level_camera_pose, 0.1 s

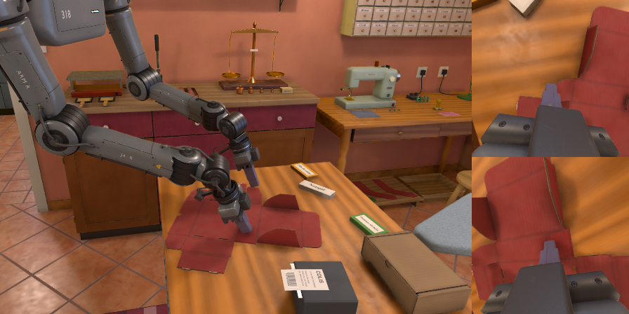R 42 600 843, 39 90 16, -15 24 -96, 0. L 74 575 1061, 36 93 -5, -16 1 -99, 0. Base. Camera 624, 1 42 91, 100 -2 0
R510650461539590516485524404000 L519644515536593495484501401000 B500500500

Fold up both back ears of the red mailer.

R510652461539591517485524404000 L517640509535593494484500401000
